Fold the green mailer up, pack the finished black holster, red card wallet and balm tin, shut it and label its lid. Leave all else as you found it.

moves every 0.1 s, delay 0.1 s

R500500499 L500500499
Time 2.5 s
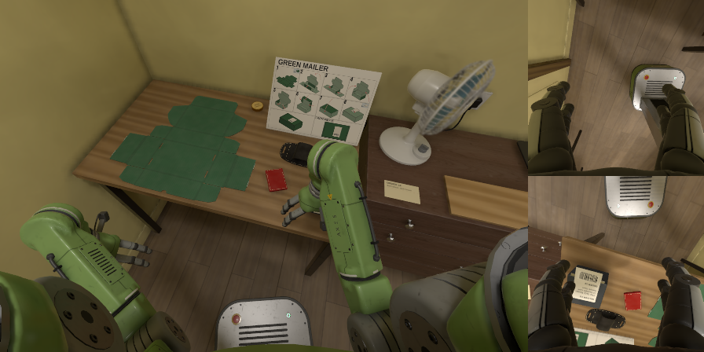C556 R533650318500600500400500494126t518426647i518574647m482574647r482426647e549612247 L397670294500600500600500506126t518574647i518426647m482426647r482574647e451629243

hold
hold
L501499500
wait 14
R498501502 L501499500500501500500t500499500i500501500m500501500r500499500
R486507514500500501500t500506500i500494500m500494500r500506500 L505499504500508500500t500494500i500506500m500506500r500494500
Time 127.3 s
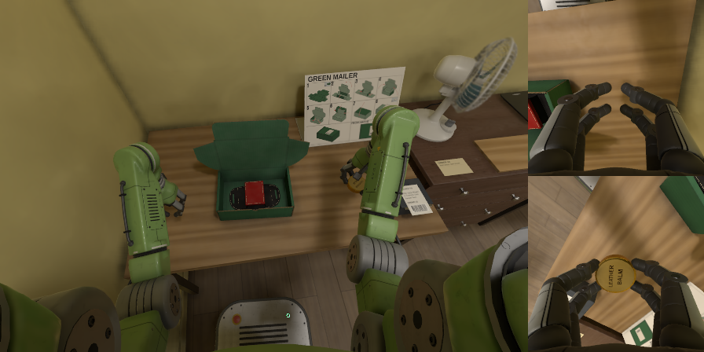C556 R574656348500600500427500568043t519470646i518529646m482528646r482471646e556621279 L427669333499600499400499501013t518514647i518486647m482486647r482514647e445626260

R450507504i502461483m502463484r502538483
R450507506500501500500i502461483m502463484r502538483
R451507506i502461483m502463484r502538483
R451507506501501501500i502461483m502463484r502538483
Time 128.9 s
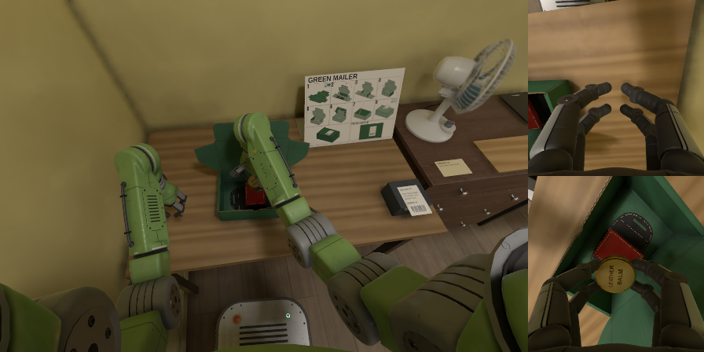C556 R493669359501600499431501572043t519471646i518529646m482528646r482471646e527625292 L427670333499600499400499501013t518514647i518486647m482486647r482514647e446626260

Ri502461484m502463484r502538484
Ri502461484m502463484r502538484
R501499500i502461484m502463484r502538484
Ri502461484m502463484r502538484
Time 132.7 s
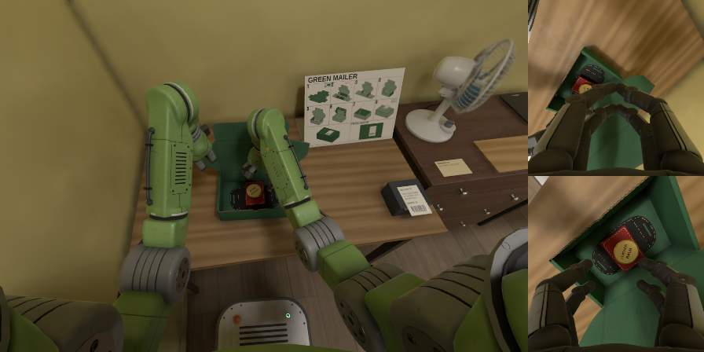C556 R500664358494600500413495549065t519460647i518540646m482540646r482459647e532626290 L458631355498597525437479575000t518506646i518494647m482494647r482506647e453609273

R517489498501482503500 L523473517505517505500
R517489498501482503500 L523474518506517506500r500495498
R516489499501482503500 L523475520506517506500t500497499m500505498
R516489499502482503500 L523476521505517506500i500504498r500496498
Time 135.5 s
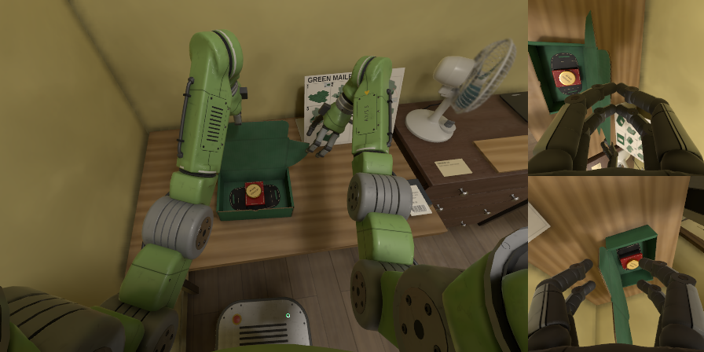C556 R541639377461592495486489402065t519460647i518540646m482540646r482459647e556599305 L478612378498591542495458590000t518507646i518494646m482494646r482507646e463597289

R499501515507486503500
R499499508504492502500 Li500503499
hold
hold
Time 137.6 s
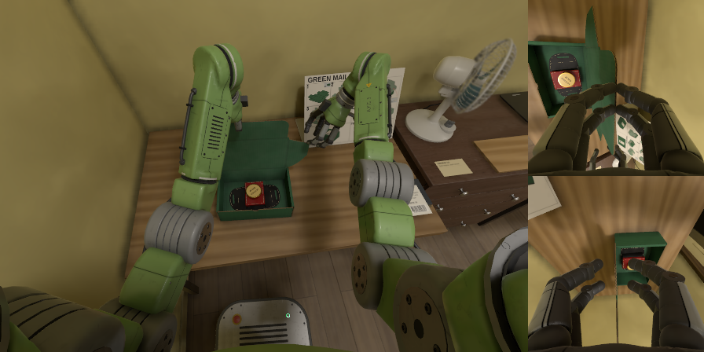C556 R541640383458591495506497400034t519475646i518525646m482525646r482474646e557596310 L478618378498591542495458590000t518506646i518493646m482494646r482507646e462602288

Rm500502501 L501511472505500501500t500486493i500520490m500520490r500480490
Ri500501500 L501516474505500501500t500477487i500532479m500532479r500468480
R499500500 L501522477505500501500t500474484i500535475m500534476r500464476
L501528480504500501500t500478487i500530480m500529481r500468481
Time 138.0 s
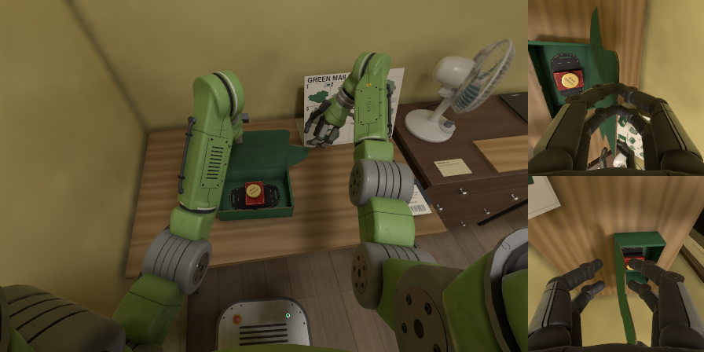C556 R541640383458591495506497400035t519474647i518525647m482526647r482474647e557596311 L479620369497586551495449586000t518505645i518495646m482496645r482507645e461610277

L500535483503500501500t500483491i500525485m500524486r500474487
L500539487503500501500t500487494i500519490m500518491r500479491
L500532491504500500500i500520490m500519490
L500529493505500500500t500488495i500517492m500516492r500482492
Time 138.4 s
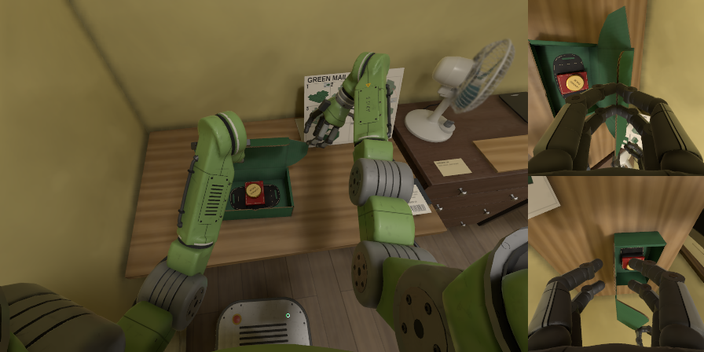C556 R541640384458591495506497400036t519474647i518526646m482526647r482474647e557596312 L479630361496581558495442581000t518505645i518495646m482496645r482506645e458620264

L500527496505500501500t500493498i500510496m500510496r500488496
L499527500504500501500t500496498i500507497m500508497r500492497
L499528505t500496498
L499520506t500495498r500491497
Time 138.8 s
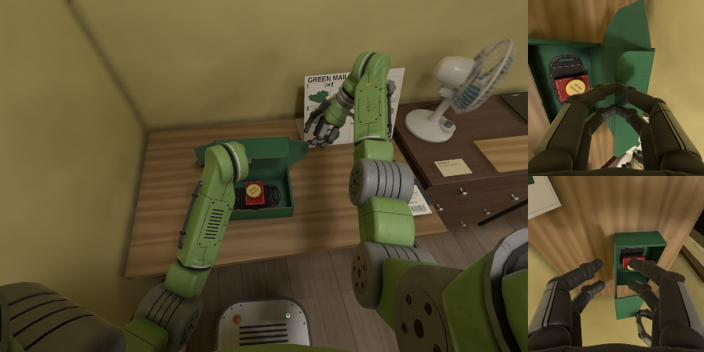C556 R541640383458591495506497400036t519474647i518526646m482526647r482474647e557596311 L479641360496577564495436577000t518504646i518496646m482496646r482505646e455626256

L499496498498500500500t500493497i500509496m500511495r500489496
L500473491496500500500t500492497i500511495m500512494r500487495
L500462493494500500500t500491496i500513494m500514493r500486494
L500460499492500499500t500490495i500514493m500515493r500485493
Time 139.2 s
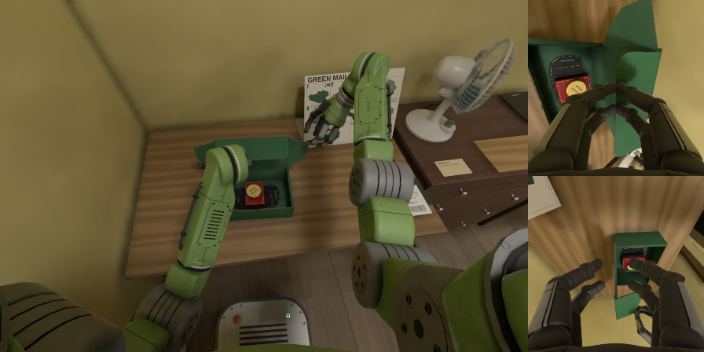C556 R541640383458591495506497400036t519474647i518526646m482526647r482474647e557596310 L479640359496578562495438578000t518506647i518495646m482495647r482506647e455626256

L499459505490500499500t500493497i500509496m500510496r500490496
L499463508490500500500
L500479505t500492497i500510495m500511495r500489495
L500493501t500491496i500512495m500513494r500487494
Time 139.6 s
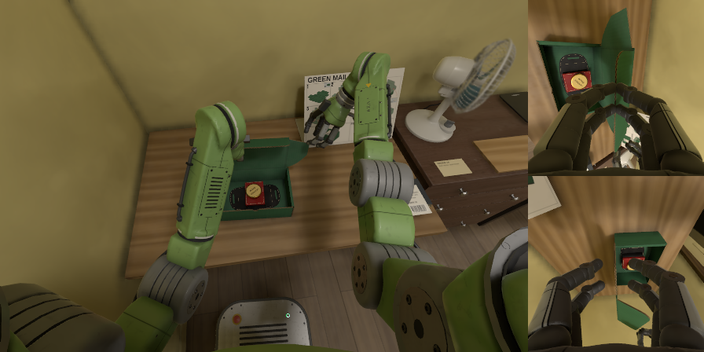C556 R541640383458591495506497400036t519474647i518526646m482526647r482474647e557596311 L479624361497586551495449586000t518506647i518494647m482495647r482506647e459614269

Li500513494m500514493r500486493
Lt500490495i500515493m500515492r500485493
Lt500489494i500516492m500517491r500484492
L498499499500500499500t500488494i500517491m500517491r500483491
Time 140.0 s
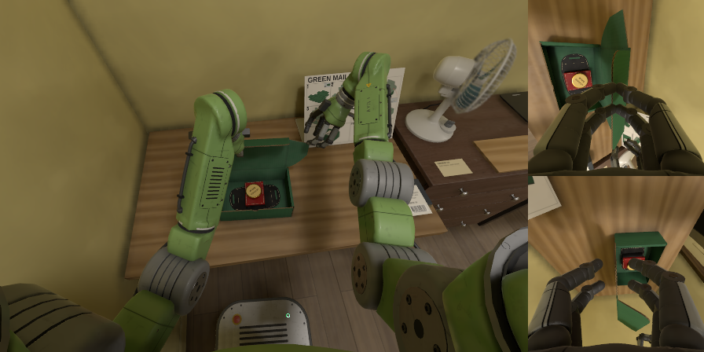C556 R541640383458591495506497400036t519474647i518526646m482526647r482474647e557596310 L479623361497586550495450586000t518505647i518494647m482495647r482506647e460613270

R500500500 L486495505496501496500t500494496i500511494m500511494r500489494
R500500501 L470490512490502491500t500507499i500496498m500496498r500504498
L458491516487502488500t500518500i500481500m500481500r500519500
Re500489502 L454498517486503487500t500520500i500478501m500478500r500522500e476473530
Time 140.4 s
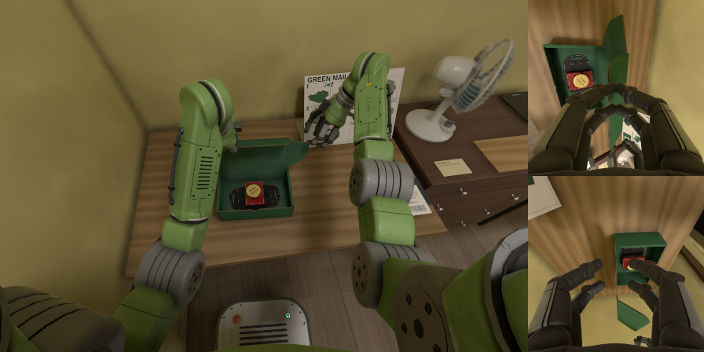C556 R541640383458591495506497400036t519474647i518526646m482526647r482474647e557596311 L474621364503590544493456590000t518507646i518494646m482494646r482506646e457610275

L454508517486503487500t500516501m500482501r500518501
Re500492502 L457516516486503488500t500507500r500508500
L461522514487502488500i500497500
L464527513487502488500m500499500
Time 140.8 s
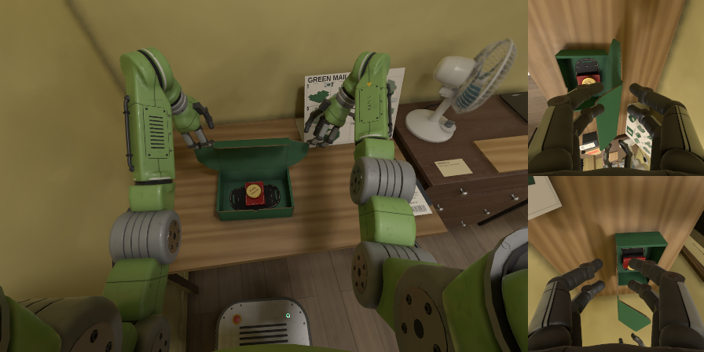C556 R542640383458591495506497400036t519474647i518526646m482526647r482474647e557595310 L456624371522595523491478597037t518527647i518473647m482474646r482527646e447600287

L466532513487502488500i500501500
L469534512487503488500t500499500m500501500
L479526508491502491500r500499500
L491511502
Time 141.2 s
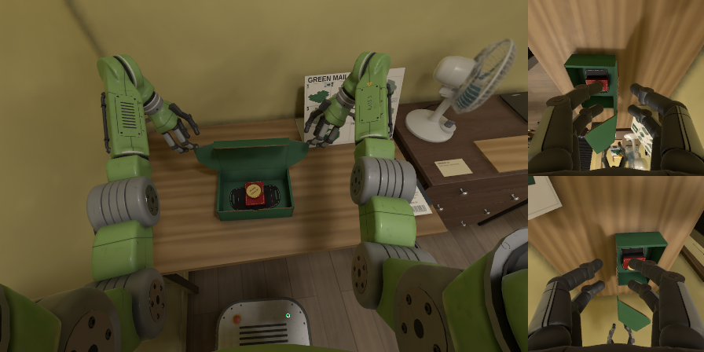C556 R542640383458591495506497400036t519474647i518526646m482526647r482474647e557594310 L442637376540592502493500600038t518527646i518473647m482473646r482527646e435594301

hold
hold
hold
hold
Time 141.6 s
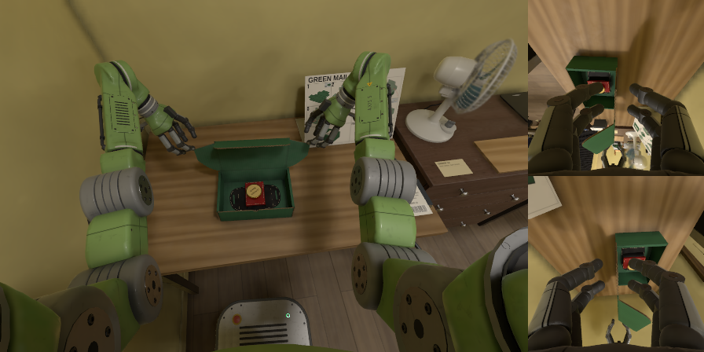C556 R542640383458591495506497400036t519474647i518526646m482526647r482474647e557594310 L440640377543590500494503600037t518526646i518474647m482474646r482526646e433594303

hold
R500500500 L501500500
L502500500
hold
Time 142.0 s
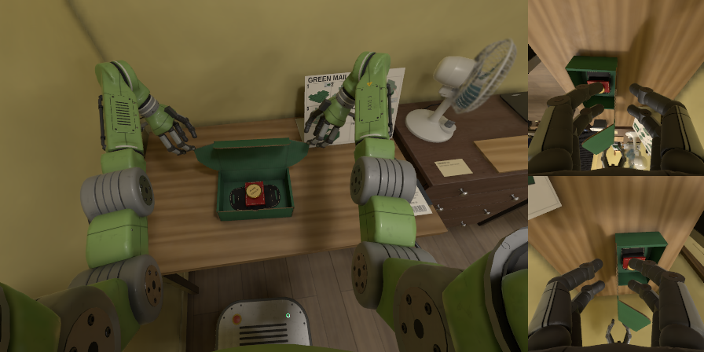C556 R542640383458591495506497400036t519474647i518526646m482526647r482474647e557594310 L440640377543590500494503600036t518526646i518474647m482474646r482526646e434594303

hold
hold
R494511497t500505500i500496500m500496500r500504500 L505511497t500497500i500504500m500504500r500497500
R489523496t500506500i500495500m500494500r500505500 L511523496501500500500t500496500i500505500m500505500r500496500
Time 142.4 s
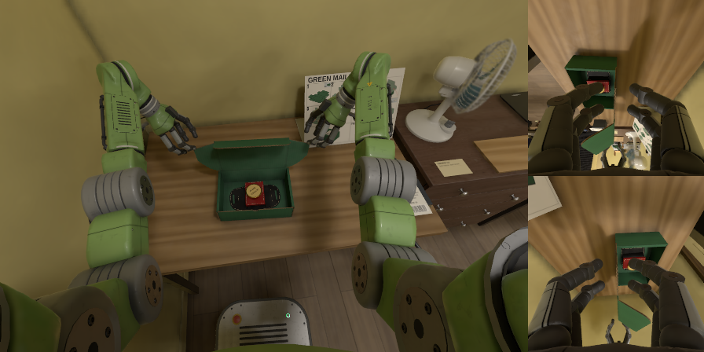C556 R542640383458591495506497400036t519474647i518526646m482526647r482474647e557594310 L440640377543590500494503600036t518526646i518474647m482474646r482526646e434594303

R487528495t500506500r500505500 L513528496t500496500i500505500
R489523496t500506500i500495500m500494500r500505500 L512524498t500496500i500505500m500505500r500496500
R490522496501499501500t500506500i500495500m500494500r500505500 L511521498t500496500i500505500m500505500r500496500
R491518498t500506500m500494500r500505500 L509518498t500496500i500505500m500505500
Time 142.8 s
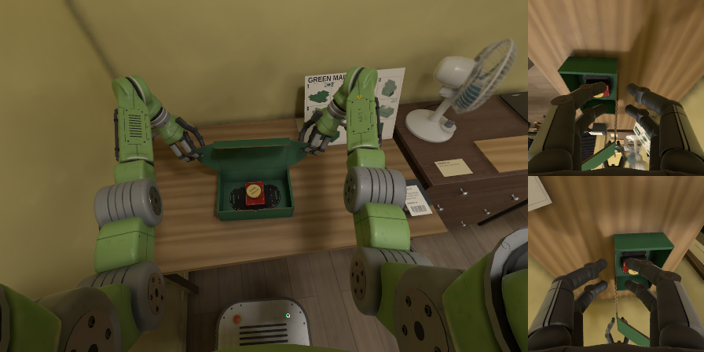C556 R537650382458591495506497400024t519481647i518521646m482520647r482479647e555601308 L445650376543590500494503600027t518522646i518479647m482479646r482522646e436601301

R495511498t500506500i500495500m500494500r500505500 L506510499t500496500i500505500m500505500r500496500
R498503498t500506500i500495500m500494500r500505500 L502503499t500496500i500505500m500505500r500496500
Rt500506500m500494500r500505500 Lt500496500i500505500m500505500
R500499498500502500500t500506500i500495500m500494500r500505500 L500499498501499500500t500496500i500505500m500505500r500496500
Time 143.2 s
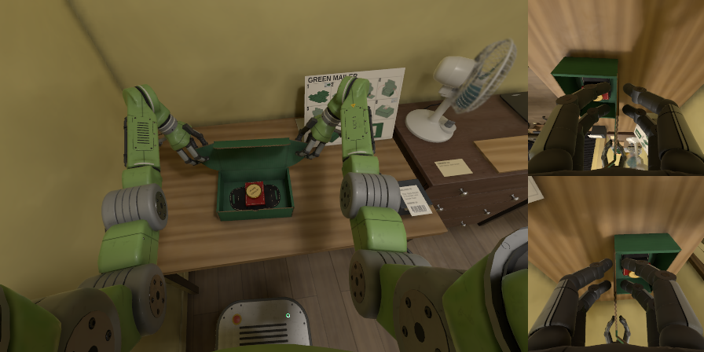C556 R534656382457590495507498400010t519489647i518515646m482513647r482485647e554604307 L447656376543590500494503600016t518516646i518485647m482485647r482518646e437604300

R500499495500508499500t500506500i500495500m500494500r500505500 L501499495501493501500t500496500i500505500m500505500r500496500
R500499492500515499500t500501500i500495500m500494500r500506500 L502499491500486501500t500496500i500505500m500505500
R500499489500518500500i500495500m500499499r500506500 L502499488500482500500t500496500i500505500m500505500r500496500
R499499488500518500500i500495500r500505500 L502499489500481500500t500501500i500505500m500505500r500496500
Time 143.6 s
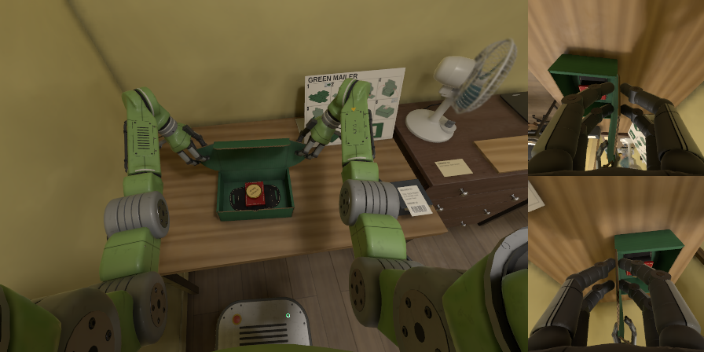C556 R534656380458591500495498400001t519493648i518510647m482509648r482491647e554607303 L448656375541591505483502599006t518512646i518490647m482490647r482513646e438608296

R498499489500519500500t500504498i500499500m500495498r500502499 L503499490500481500500i500504500m500502500r500496501
R497499490500519500500t500515493i500487493m500479491r500514493 L504499491500482500500m500501500r500496501
R496499491500519500500t500525487i500475484m500466481r500526484 L505500491500482500500m500500499r500495500
R496499491500518500500t500530481i500467476m500458471r500534476 L506500491500482500500i500502499m500503499r500498499
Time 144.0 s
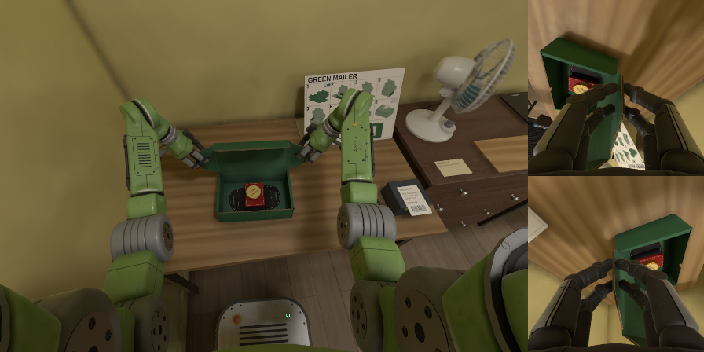C556 R534656377460591512468498405000t519491648i518506646m482510648r482495647e553615294 L448655372538591517457501590004t518515647i518495647m482492647r482510647e441615287

R495499490501518500500i500468478m500460472 L506500490500481500500t500487495i500515492m500517492r500485492
R494499489501519500500m500461473r500534476 L507500490501481500500t500477489i500527483m500531482r500474484
R494499490501519500500t499527483 L508500491501482500500t500471484i500532476m500539473r500466476
R493499491501518501500 L508500491501482500500t500473485i500530478m500537474r500466477
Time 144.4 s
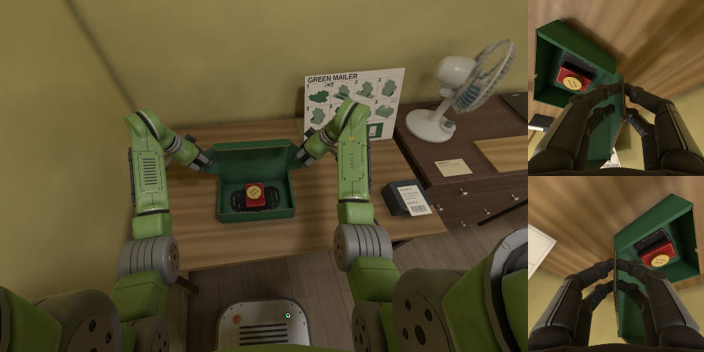C556 R532656373465591523444499417000t519494647i518506645m482507647r482495646e551620285 L450656368531591527434500575000t518514647i518500644m482493647r482507646e444620278

R492500491501518501500 L508500492501481500500
R492500492501518500500 L508500493501481499500m500535475
R492500492502518500500 L509500494502482499500
R492500492502518501500 L509500494502482500500
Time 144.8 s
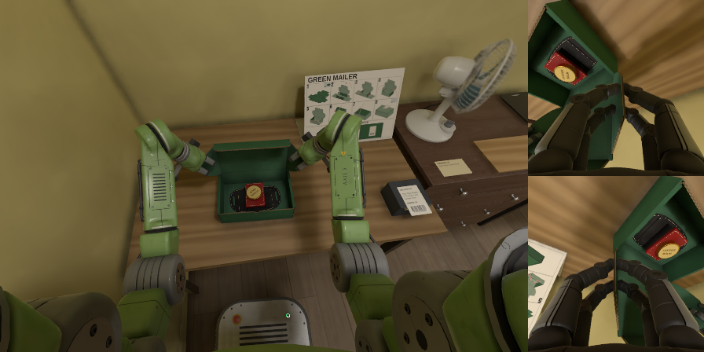C556 R530656371473590533423500436000t519494647i518506645m482507647r482495646e548624277 L453656366523590536416499554000t518513646i518500644m482495646r482507646e447625271

R491500492503518502500 L510501493502482499500
R490501492503518501500 L510501493503482499500
R490501492503518501500 L510502494504482499500
R490502492504518502500 L510502494505482499500
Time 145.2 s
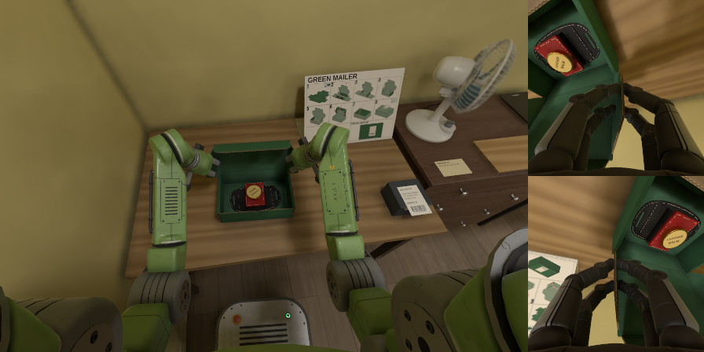C556 R527656368482589542409501459000t519494647i518506645m482507647r482494646e546628270 L456656364512589544404499529000t518512646i518500644m482495646r482507646e450628264

R491502492506517502500r500535475 L510503493505483499500
R491503492507516502500 L510504493506484498500
R491505491508515503500 L510506492508485498500
R492507489510514503500 L509507491511486499500
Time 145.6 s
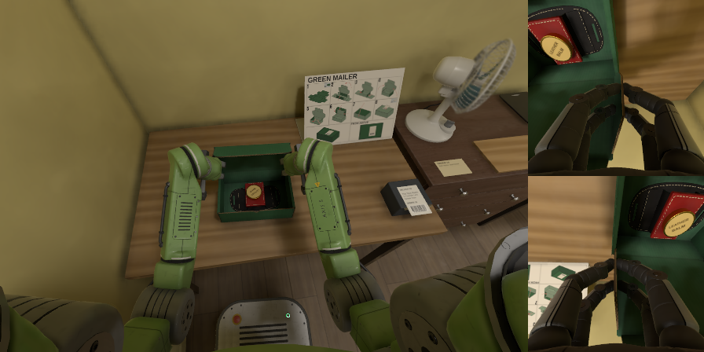C556 R524657365493585552401501484000t519494647i518506645m482506647r482494646e546631262 L460657361501585552400499504000t518512646i518500644m482495646r482507646e452631257

R494509488513511503500 L508510489513489499500
R495511487515508503500 L506512488516492499500
R497513486517504502500e516505460 L504515487518495500500
R498515487519502502500 L503516488518498500500e488504458
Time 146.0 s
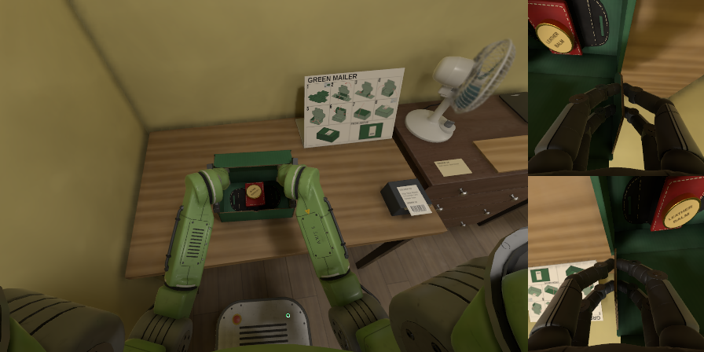C556 R522660362500575567400498502000t519494647i518506645m482506647r482494646e548635251 L462660358492575566401502486000t518512646i518500644m482495646r482507646e450635244

R499516488519500502500 L502517489519500501500
R499518488519500501500 L501519489519500501500
R500519489520499500500m500463474r500536474 L501520490519500501500
R499518491519499501500 L501519491518501502500
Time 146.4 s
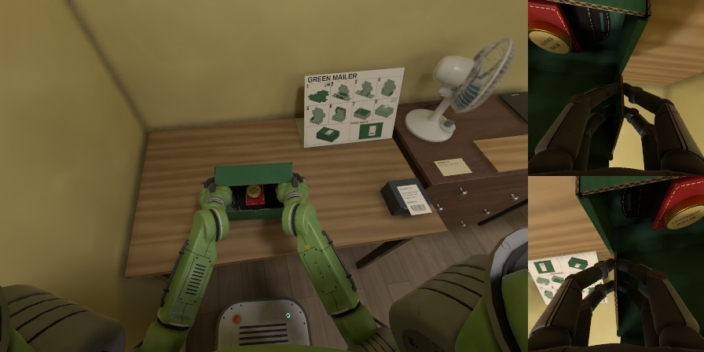C556 R522666357500555584400494504000t519494647i518506645m482506647r482494646e556636236 L463666354490555583401506484000t518512646i518500644m482495646r482507646e445636229

R498511494512498501500 L502513494512501501500
hold
hold
R499500500 L501501500500501501500
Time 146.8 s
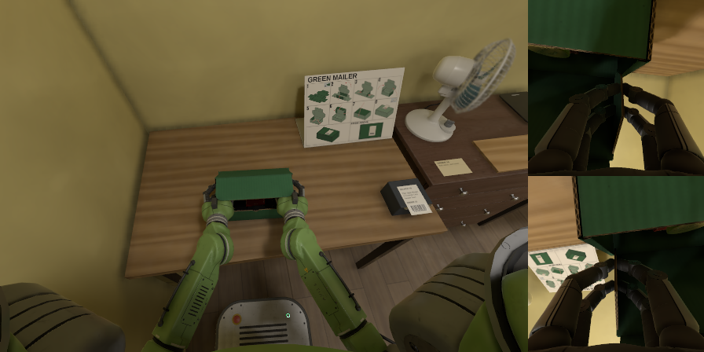C556 R522670355499539592400492502000t519494647i518506645m482506647r482494646e560637230 L463670351490539591401508485000t518512646i518500644m482495646r482507646e442637223

R499500500500500499500
hold
hold
R499500500500499499500t500521489i500474485m500471482r500529482
R499500499500498498500t500507497i500491496m500489495r500511495 Lt500475486r500465476
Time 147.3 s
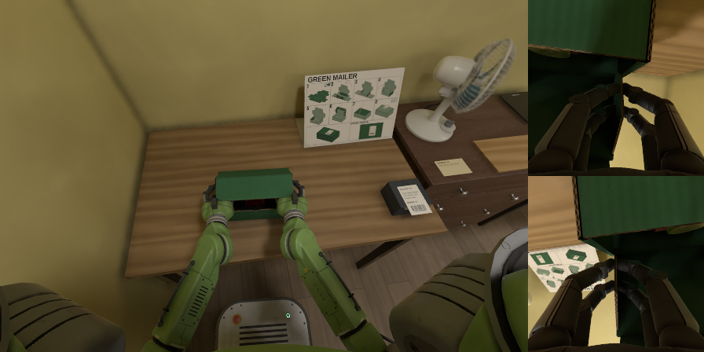C556 R522670355499539592400493502000t519494647i518506645m482506647r482494646e560637230 L463670351490539591401508486000t518512646i518500644m482495646r482507646e442637222

R500500499500497497500t500499500i500501500m500501500r500500501
Rt500499500r500499500
R501500499500498498500t500498500i500501500m500502500
R501500499500497498500t500498499i500501500m500502500r500499499
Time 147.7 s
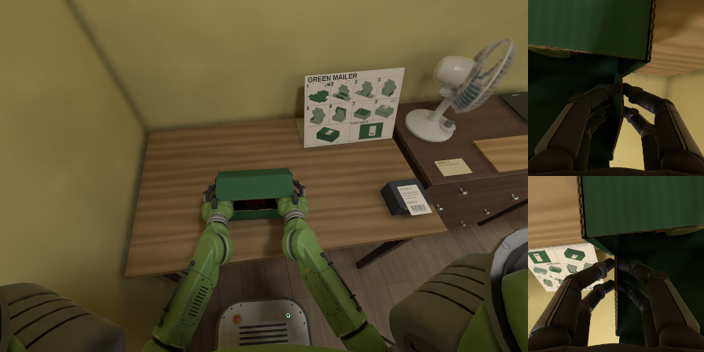C556 R522670354498539592400495500001t519491647i518508646m482508647r482491648e560637229 L463670351490539591401508486000t518512646i518500644m482495646r482507646e442637223

R502500499500497498500t500495499i500505500m500507500r500496499 L501501500
R502500499501498498500t500489499i500512501m500511500r500490499
R501500499501498498500t500483498i500517500m500515499r500483498
R501499498t500480498i500519500m500517499r500480498
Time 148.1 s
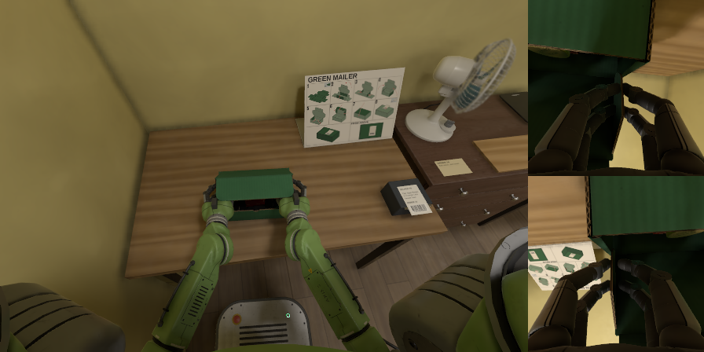C556 R523670354495539592400498496012t519484647i518513646m482513647r482486647e560636228 L463670351490539591401508486000t518512646i518500644m482495646r482507646e442637222

R502496490500499499500t500483500i500520500m500519500r500481500
R502492480499499499500t500485501i500520500m500519500r500483501
R502488468497500500500t500490501m500515500r500488501
R502486461494501500500i500508500
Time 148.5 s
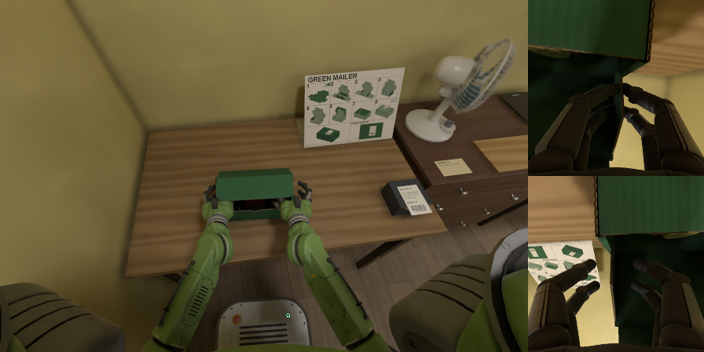C556 R523669350494539592400499494057t519463646i518535647m482534647r482464646e562635224 L463670351490539591401507486000t518512646i518500644m482495646r482507646e442637222

R502488462488501499500
R502490466483499498500
R500488470481499498500
R497485474480499498500e501496505
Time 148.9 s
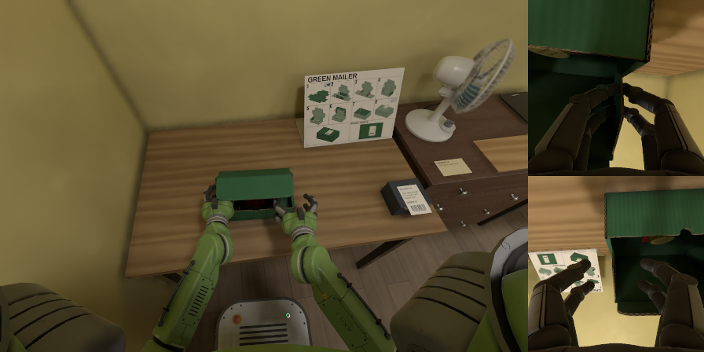C556 R524664334495553584400500494070t519457646i518543647m482543647r482458646e571628218 L463670351490539591401507486000t518512646i518500644m482495646r482507646e442637223

R493480480480499498500e491505515
R490477485480499498500e481508525
R489474492479500498500
R488472499479500499500
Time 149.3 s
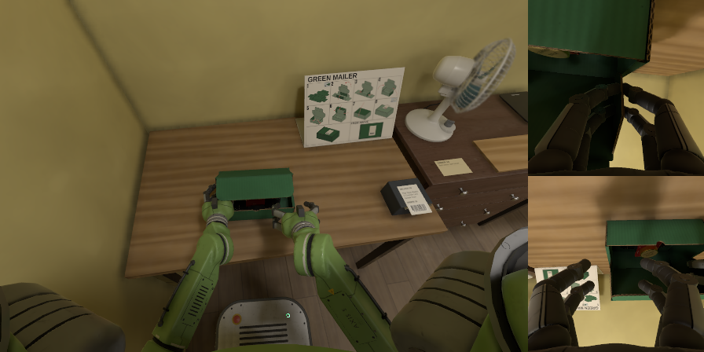C556 R522656324496575566400501493070t519457646i518543647m482543647r482457646e569629223 L463670351490539591401507486000t518512646i518500644m482495646r482507646e442637223

R488471507479500499500
R488471514479500499500
R487473521480500499500
R486477528482500499500
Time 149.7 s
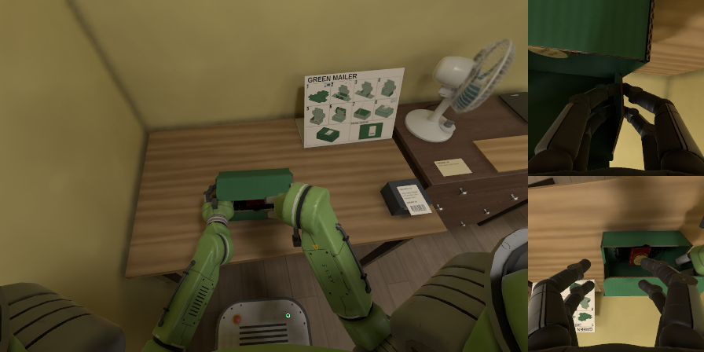C556 R517645326497591541400500493070t519457646i518543647m482543647r482457646e553626243 L463670351490539591401507486000t518512646i518500644m482495646r482507646e442637223

R484484536483501499500
R483491543484500499500
R483499548486500499500
R484506550488500499500
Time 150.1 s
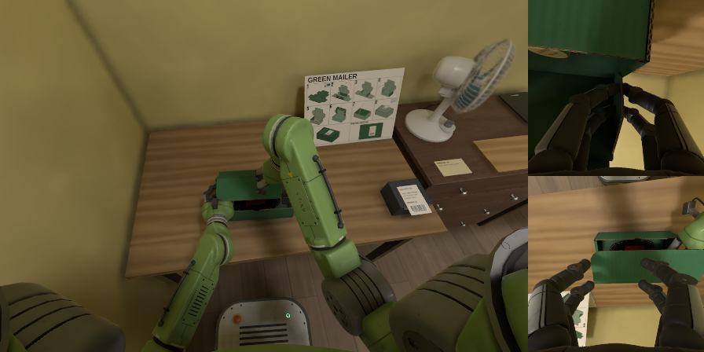C556 R510638340499599517400500493070t519457646i518543647m482543647r482457646e540612268 L463670351490539591401507486000t518512646i518500644m482495646r482507646e442637223

R487515549491500500500
R490523546493500500500
R492531542495500500500
R494534536497500500500
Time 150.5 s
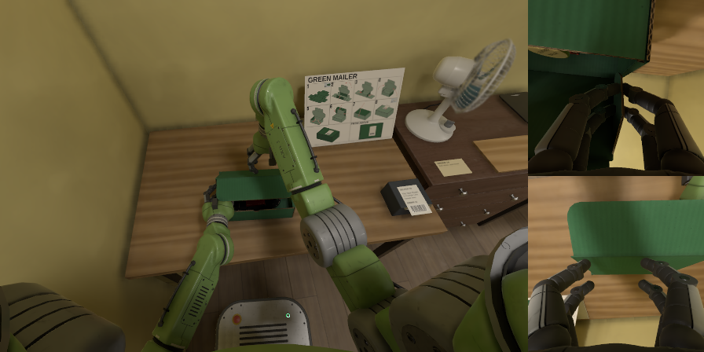C556 R505644360500600500400500493070t519457646i518543647m482543647r482457646e532605292 L463670351490539591401507486000t518512646i518500644m482495646r482507646e442637222

R497529516499500501500
R500521497
R501512492
R501505495501500500500
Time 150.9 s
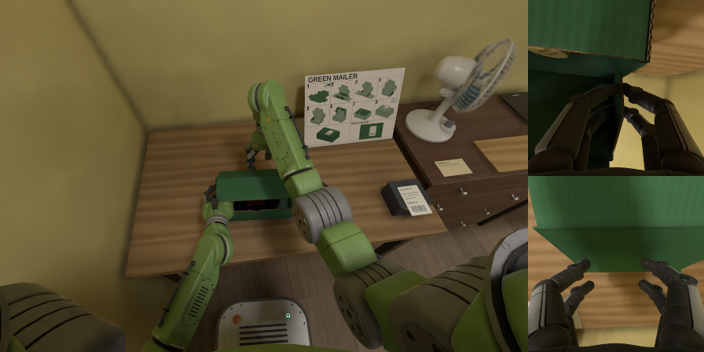C556 R503655367500600496400500493070t519457646i518543647m482543647r482457646e530608299 L464670351490539591401507486000t518512646i518500644m482495646r482507646e442637222

hold
hold
L500500499500501501500t500481491i500524485m500527483r500472483
L499500498t500493498i500509496m500510496r500489496
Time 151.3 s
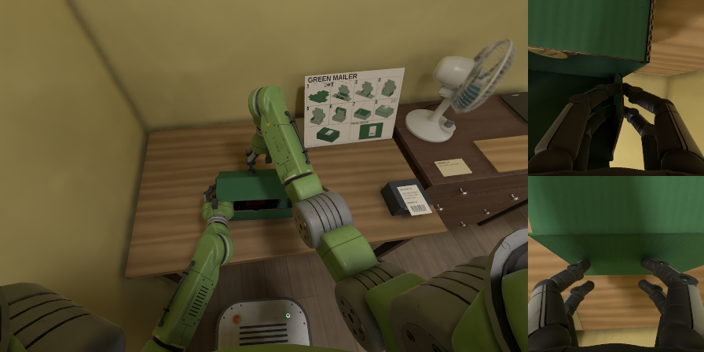C556 R503657367500600497400500493070t519457646i518543646m482543647r482457646e530610298 L463670351490539591401507486000t518512646i518500644m482495646r482507646e442637222

L499500498500502502500t500501500i500501500m500499500r500500501
Ri500499500 L499500498t500502500i500499500m500499500r500501500
L498500498500502502500t500502499i500499499m500499499r500501499
L498500498500502502500t500502499i500499499m500499499r500502499
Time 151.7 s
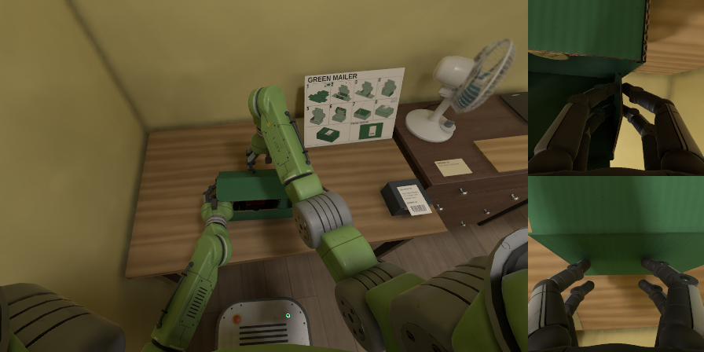C556 R503657367500600497400500493071t519457646i518544646m482543647r482457646e530610298 L463670350491539592401505488001t518514646i518497646m482493647r482509647e442637221

L498500498500501502500t500506500i500494499m500494499r500507499
L498500498500501502500t500511501i500481500m500484499r500513500
L498499498500502502500t500516501i500473500m500477500r500517501
L499498497500502502500t500518501i500473501m500478501r500519501
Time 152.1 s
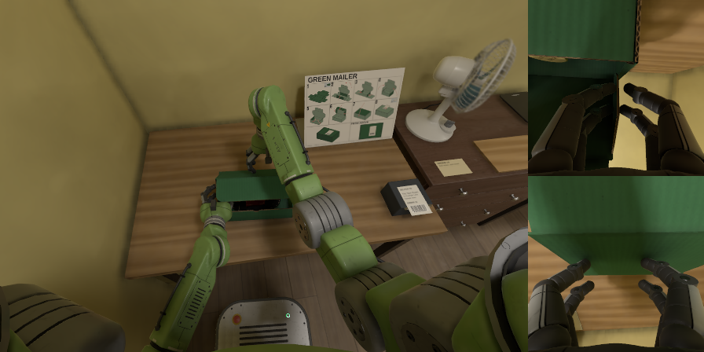C556 R503657367500600497400500493070t519457646i518543646m482543647r482457646e530610298 L462671350492539592400503490014t518520646i518490645m482487646r482515646e442636220

L500495489t500519500i500479500m500481500r500519500
Ri500499501 L501491479500501501500t500515500i500485501m500485500r500517500
L503488469498500500500t500508500
L505486462494499498500t500501500m500495500
